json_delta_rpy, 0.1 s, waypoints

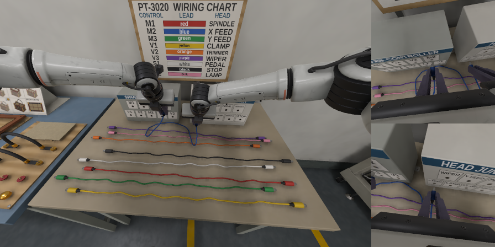R 606 -26 57, 49 0 -87, -1 -100 -1, 14. L 608 132 115, 50 0 -87, -1 -100 -1, 14. Base. Head 3 44. Camera 152 4 485, 72 4 -69, 5 -100 0

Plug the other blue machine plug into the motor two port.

{"right": {"position": {"x": 12.0, "y": 0.6, "z": 0.2}, "grip": 0.00}, "left": {"position": {"x": 11.6, "y": -1.1, "z": 0.1}, "grip": 0.00}, "base": {"forward": 0.1, "left": -0.1, "turn_left": 0.0}, "head": {"pan": -0.3, "tilt": -0.1}}
